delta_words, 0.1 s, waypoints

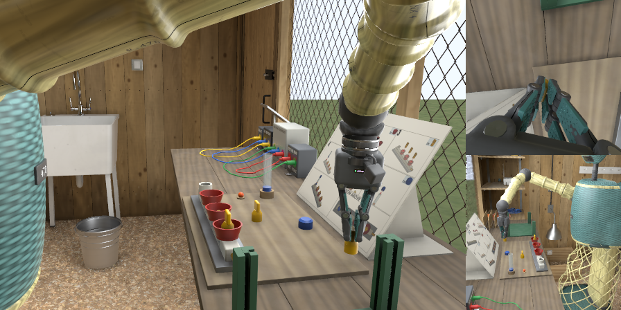R 228 296 725, -1 100 0, -98 -1 20, 7. Base. Camera 374, 0 21 98, 100 -1 0

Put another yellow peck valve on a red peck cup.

R left 16 up 51 away 8 ccw 12 close 7 B500500500
